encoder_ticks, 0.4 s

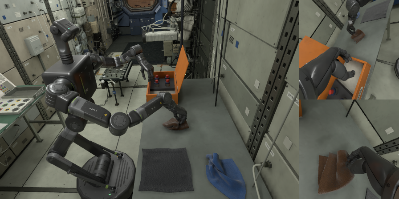R joints 64 13 -65 66 37 -66 33, 623 -49 49, -3 -7 -100, 96 26 -5, 0, tips 20 51 120, 21 67 128, 4 53 126, -10 43 56, -22 42 51. L joints 39 59 -20 122 77 -84 3, 413 252 211, 0 0 -100, -75 66 0, 36, tips 15 -22 124, 24 -72 125, 6 -72 125, -10 -40 66, -21 -39 60. Torso joints 318. Base. Camera 531 -920 797, -8 83 -55, 100 5 -7
2775,2201,1305,2799,2474,1295,2423,0,20,51,120,21,67,128,4,53,126,-10,43,56,-22,42,51,2497,2714,1822,3432,2922,1095,2077,36,15,-22,124,24,-72,125,6,-72,125,-10,-40,66,-21,-39,60,318,0,0,2048

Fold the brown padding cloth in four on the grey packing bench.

2766,2215,1315,2806,2478,1321,2420,0,18,62,114,21,59,126,5,41,119,-10,43,55,-22,42,51,2498,2713,1821,3432,2922,1094,2077,36,15,-21,124,24,-72,125,6,-72,125,-10,-40,65,-21,-39,60,318,0,0,2048
